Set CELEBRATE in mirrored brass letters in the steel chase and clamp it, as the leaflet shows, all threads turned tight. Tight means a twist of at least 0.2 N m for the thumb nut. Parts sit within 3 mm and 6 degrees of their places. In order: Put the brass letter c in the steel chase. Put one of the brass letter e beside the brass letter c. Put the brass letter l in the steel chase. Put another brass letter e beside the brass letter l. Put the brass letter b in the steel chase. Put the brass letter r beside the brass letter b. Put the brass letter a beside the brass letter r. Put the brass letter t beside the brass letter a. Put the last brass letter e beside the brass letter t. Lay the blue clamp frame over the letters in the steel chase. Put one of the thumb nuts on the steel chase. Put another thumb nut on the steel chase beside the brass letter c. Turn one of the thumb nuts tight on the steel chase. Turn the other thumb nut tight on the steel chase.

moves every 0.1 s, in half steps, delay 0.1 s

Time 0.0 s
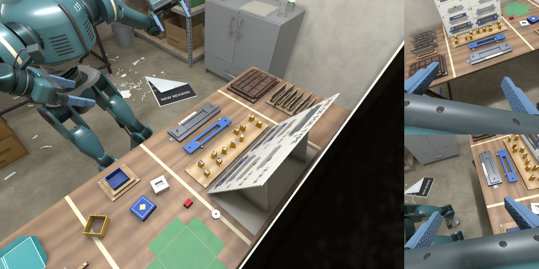C549 R418600373552568552571499430110e335612331 L476598480547557433412533466110e436630555

hold
B505501495
B516502481
B531504464
B544505449
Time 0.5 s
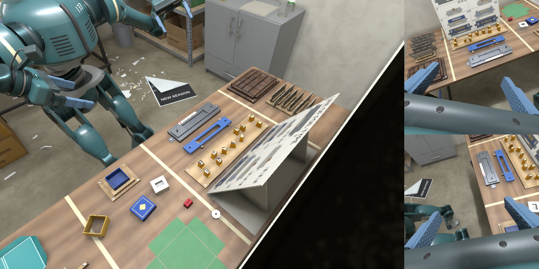C549 R418599370554568550569499427110e334612331 L480598475545557431411533469110e441630552

B553506440
B556506436
B551506440
B544505448
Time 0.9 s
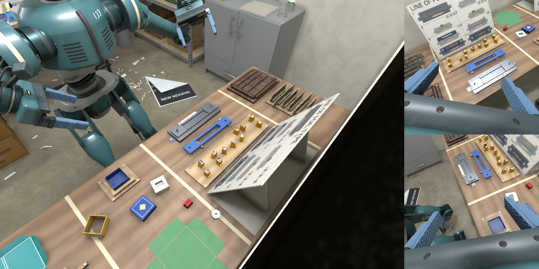C549 R423600352562568540554499416110e333612329 L503598444531557424406532486110e475630529

B532504463
B516502481
hold
hold
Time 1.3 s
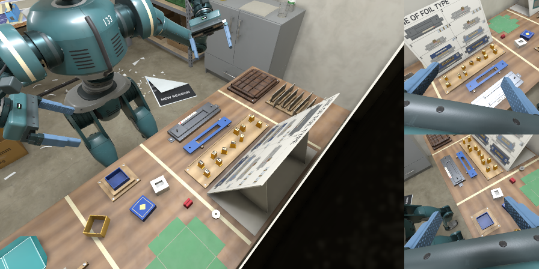C549 R424600342565568534546500411110e331612328 L512599426524557422405532495110e497630510

hold
hold
hold
hold
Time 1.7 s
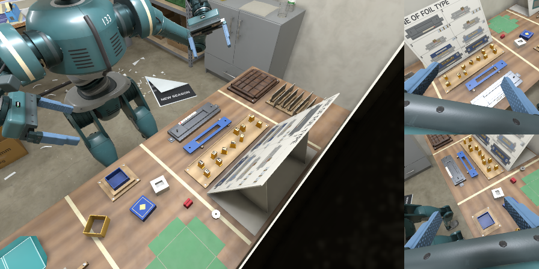C549 R423600342565568534546499411110e331612328 L511598427524557421406533494110e496630510

E503503
E521518
E551545
E584573
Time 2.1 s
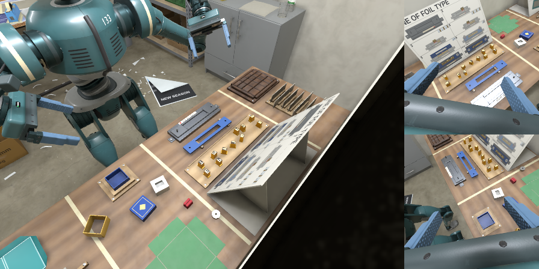C549 R423600342565568534546499411110e331612328 L511598427524557421406533494110e496630510

E606592
E609596
E592581
E560553
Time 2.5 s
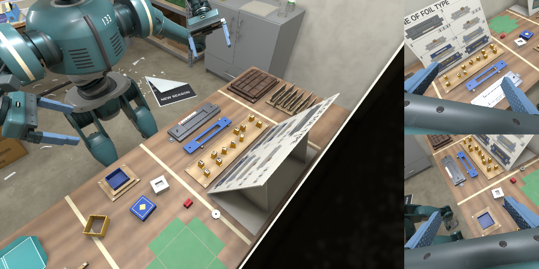C549 R423600342565568534546499411110e331612328 L511598427524557421406533494110e496630510

hold
hold
hold
hold
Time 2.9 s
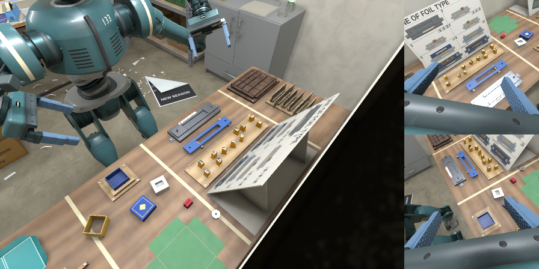C549 R423600342565568534546499411110e331612328 L511598427524557421406533494110e496630510

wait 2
L512514491500484504494
L523532482497466510482
L536552471496446517500
L547566465495430521481e508510471
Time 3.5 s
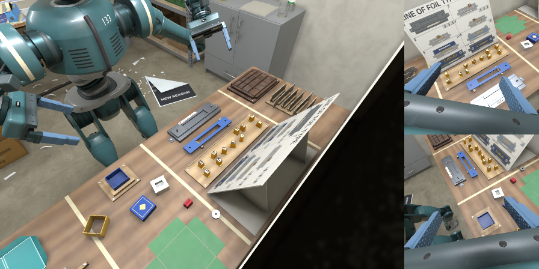C549 R423600342565568534546499411110e331612328 L514602425532557425406529483099e495631510

L550572464495422521500e516516442
L550576462494418524484e528504434
L548576462494418524500e539484434
L548578462494416524484e540478425
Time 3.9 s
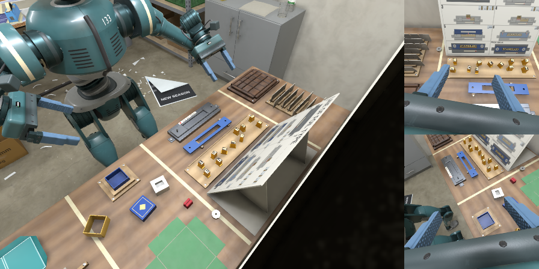C549 R423600342565568534546499411110e331612328 L524617417558563449427513433071e499633501

L546578463494416524500e533480414
L540580465494418524484e528480410
L538580464494418524500e523478410
L536578465492418524485e516472408
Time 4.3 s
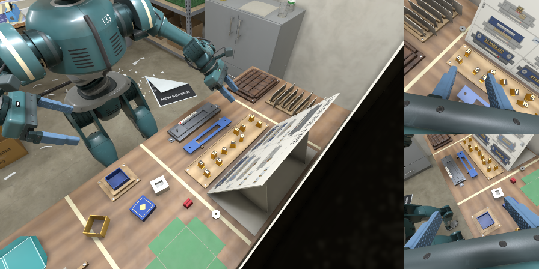C549 R423600342566568534546499411110e331612328 L534634409567573487479501402046e506628483

L533576464492420524500e511468412
L529572465494426524492e506466416
L523556472495442519500e502470433
L514536480496462512500e498480456
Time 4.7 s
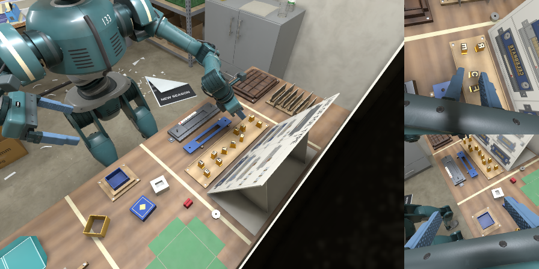C549 R423600342565568534546499411110e331612328 L542651401551584521539499408026e508622463

L505518490496480506500e500490478
L500506496
hold
L500500500500502500500
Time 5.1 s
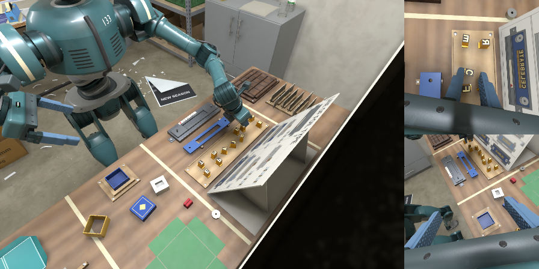C549 R423600342565568534546499411110e331613328 L544656399542587528555500417026e508619457

L500504500
L499522503e501500504
L498538505e503498507
L500544504e503498507
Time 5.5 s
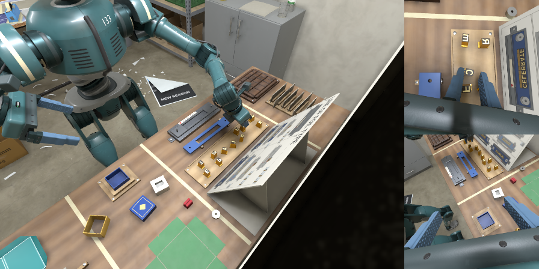C549 R423600342565568534546499411110e331612328 L544658399542587527554500416026e508619457

L500540500e503496503
L500524500
hold
hold
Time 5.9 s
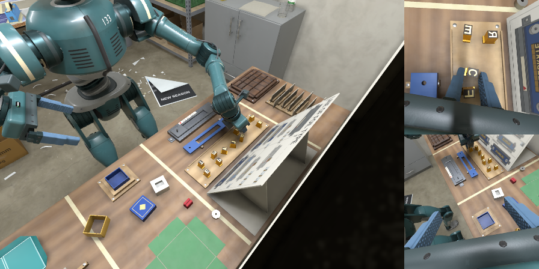C549 R423600342565568534546499411110e331612328 L544665399542586527555500416026e509618458

hold
L500500500500500500474
hold
hold
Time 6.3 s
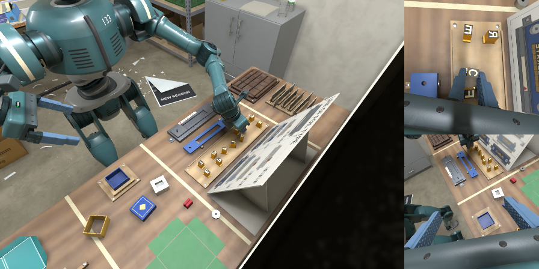C549 R423600342565568534546499411110e331612328 L544665399542587527555500416018e509619459

hold
L500488500
L500464500e513472499
L497446499500506500500e522452507
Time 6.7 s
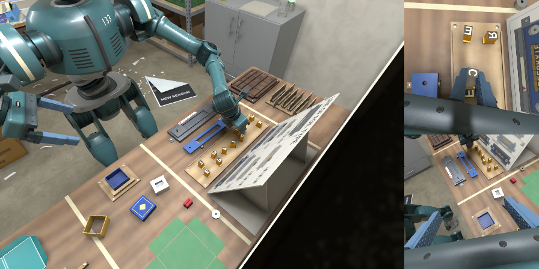C549 R423600342565568534546499411110e331612328 L544664399542587527554500416017e509618459

L491440499500516500500e524446519
L478454500500538500500e524450536
L463478497501566502500e520468557
L450496498501584502500e513486574
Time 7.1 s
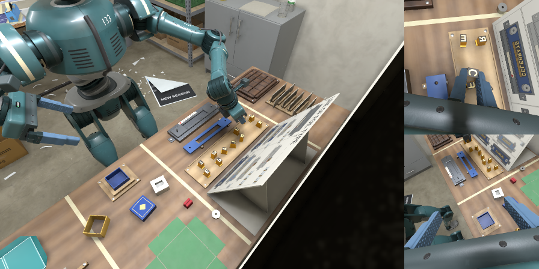C549 R423600342565568534546499411110e331612328 L540653399547586517535500406017e514608463

L446500499500588500500e508490576
L444500498500588500500
L443500496500588500500
L439500498500590500500
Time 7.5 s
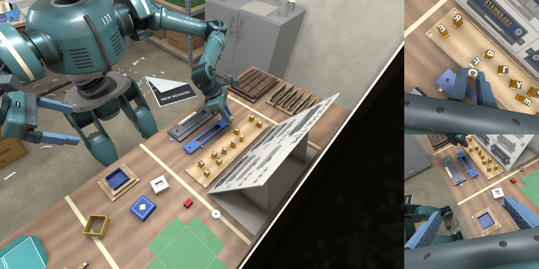C549 R423600342565568534546499411110e331612328 L528653399548587485470500405017e516605479

L440500500500590500500
L438500500500590500500
L436500501500590500500
L437498503500588500500
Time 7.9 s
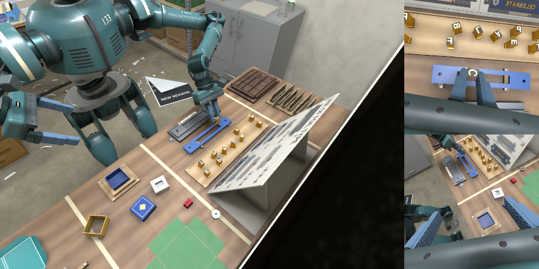C549 R423600342565568534546499411110e331612328 L514653399527587458416500445017e515602494

L436498505500588500500
L435500508500590500500
L435500508500590500500
L435500510500590500500
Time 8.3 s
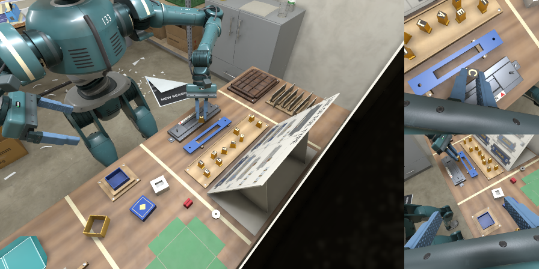C549 R423600342565568534546499411110e331612328 L500653401495587450400499509017e514599502

L436500512499588498500
L447504512499576498500
L463512510500552500500
L482512505500526500500
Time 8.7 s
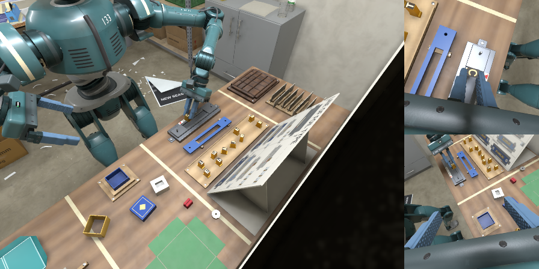C549 R423600342565568534546499411110e331612328 L488653403468587461422500563017e514600499

L493508503500510500500
hold
hold
hold
L502516499
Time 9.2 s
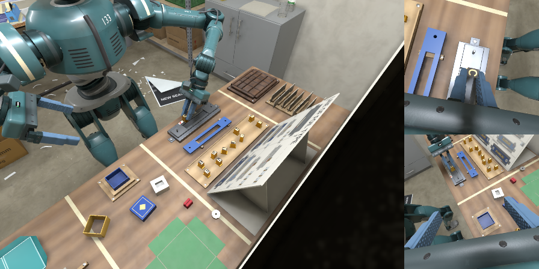C549 R423600342565568534546499411110e331612328 L486655404465586464427500569017e514601498

L504534499500498500500
L502538499
L500532500
L499520498
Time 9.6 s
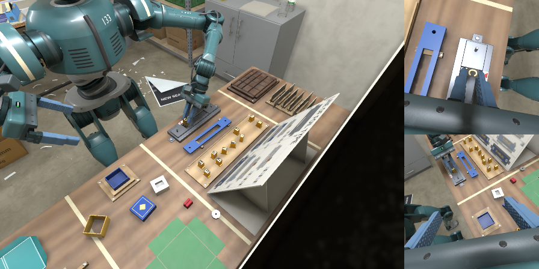C549 R423600342565568534546499411110e331612328 L486661403465586463427499568017e514603498

L497512497
hold
L499500498500500500510
L500500500500500500509
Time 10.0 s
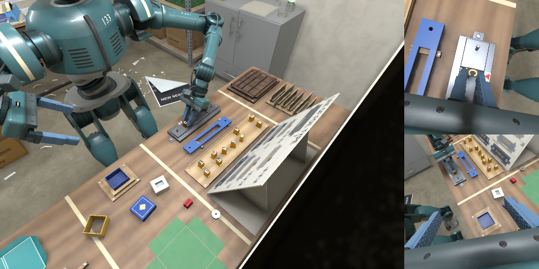C549 R423600342565568534546499411110e331612328 L486664403465586463427500568017e514605497

hold
hold
L500500500
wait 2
L501478497
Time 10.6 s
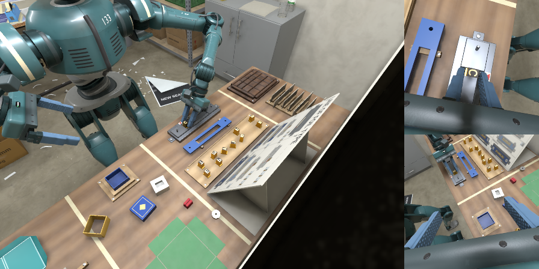C549 R423600342565568534546499411110e331612328 L486664403465586463427500568026e514605497

L503458492e507480495
L512460465495500504500
L523474438492500507500
L533486414489500511500
